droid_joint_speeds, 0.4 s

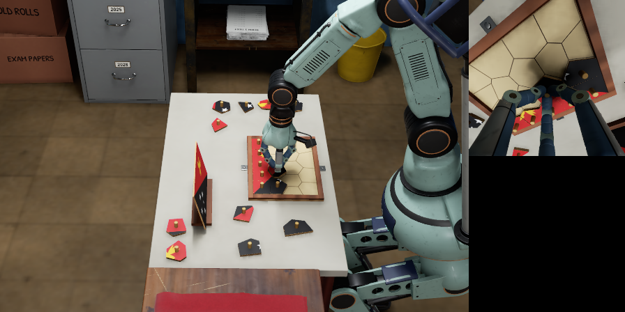R joints 5 2 128 2 36 -36, 358 -30 30, 0 0 -100, 88 48 0, 4, tips 0 -10 146, 9 5 146, -9 5 146. Torso joints 22. Base. Camera 486 1253 1178, -1 -75 -66, -100 0 1

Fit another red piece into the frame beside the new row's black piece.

[-0.01, 0.04, -0.01, 0.00, -0.03, 0.01, 1.00, 0.000, -0.028, 0.015, 0.032, 0.020, 0.020, -0.034, 0.020, 0.021, 0.000, 0.000, 0.000, 0.000]
